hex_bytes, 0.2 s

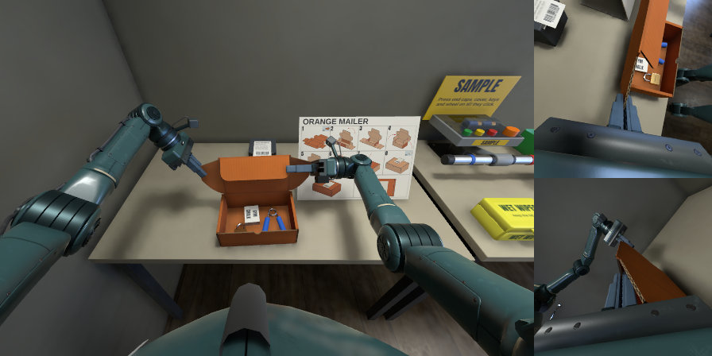R 68 411 480, -100 1 -4, -3 68 73, 2. L -201 434 493, 50 86 0, 6 -4 -100, 2. Base. Head -4 43. Camera 609, 0 68 73, 100 0 0

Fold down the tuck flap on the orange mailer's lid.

80F79580A7F07F3AEFF82800800800800800800F7C800800800800800
